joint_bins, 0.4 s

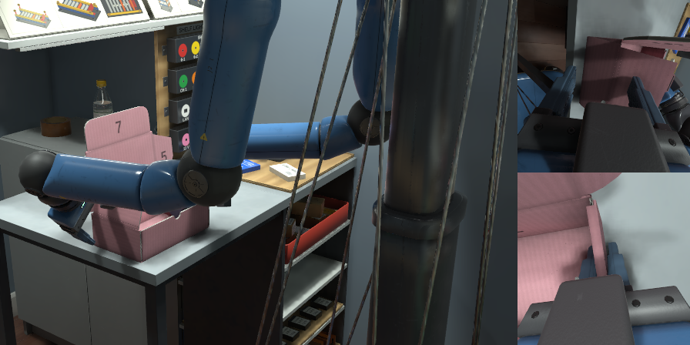R joints -21 -8 92 -17 -54 28, 482 -119 23, 55 -5 -83, -2 -100 4, 14. L joints 11 3 85 46 -85 -9, 488 128 82, 19 -70 -69, -2 -71 71, 72. Torso joints 838. Base. Camera -445 995 627, 51 -79 -33, -84 -54 2

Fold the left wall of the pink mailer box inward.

128 128 128 128 128 128 26 90 117 144 97 163 158 196 128 128 128 128
